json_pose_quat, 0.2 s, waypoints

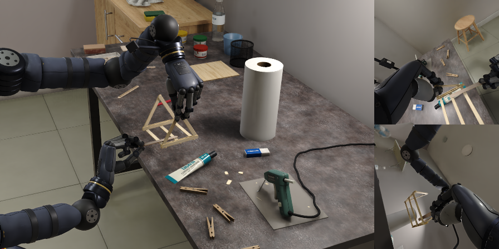R 477 294 98, 39 92 9, -64 20 74, 0, tips 15 40 124, 24 50 125, 6 50 125, -10 41 60, -21 40 54. L 544 380 173, 2 -4 -100, -91 40 -4, 0, tips 15 -37 124, 24 -49 125, 7 -51 125, -10 -43 56, -22 -42 51. Camera 1206 -573 789, -49 73 -49, 83 56 2
{"right": {"position": [0.477, 0.294, 0.098], "rotation": [0.393, -0.112, 0.667, 0.623], "gripper": 0.000, "thumb": [0.015, 0.040, 0.124], "index": [0.024, 0.050, 0.125], "middle": [0.006, 0.050, 0.125], "ring": [-0.010, 0.041, 0.060], "little": [-0.021, 0.040, 0.054]}, "left": {"position": [0.544, 0.380, 0.173], "rotation": [0.000, 0.546, -0.838, 0.021], "gripper": 0.000, "thumb": [0.015, -0.037, 0.124], "index": [0.024, -0.049, 0.125], "middle": [0.007, -0.051, 0.125], "ring": [-0.010, -0.043, 0.056], "little": [-0.022, -0.042, 0.051]}}

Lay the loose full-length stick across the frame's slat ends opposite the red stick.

{"right": {"position": [0.489, 0.316, 0.096], "rotation": [0.394, -0.110, 0.668, 0.622], "thumb": [0.013, 0.043, 0.123], "index": [0.023, 0.049, 0.124], "middle": [0.006, 0.048, 0.124], "ring": [-0.010, 0.041, 0.059]}, "left": {"thumb": [0.017, -0.051, 0.119], "index": [0.022, -0.043, 0.123], "middle": [0.006, -0.044, 0.121], "ring": [-0.010, -0.043, 0.055]}}
